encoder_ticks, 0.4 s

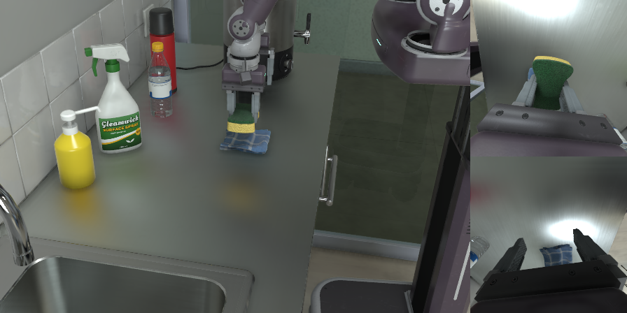R joints -10 25 61 63 11 30 -87, 452 -99 107, 0 10 -100, -100 4 0, 94. L joints -9 25 60 63 -1 31 -85, 454 129 107, 0 1 -100, 100 -7 -1, 45. Torso joints 912. Camera 373 1332 709, 7 -86 -51, -100 -9 1
1934,2331,2746,2764,2170,2394,1057,94,1947,2336,2736,2769,2041,2402,1084,45,912

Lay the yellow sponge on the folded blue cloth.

1934,2330,2746,2764,2171,2393,1057,94,1848,2500,2707,2667,2058,2367,1177,44,912
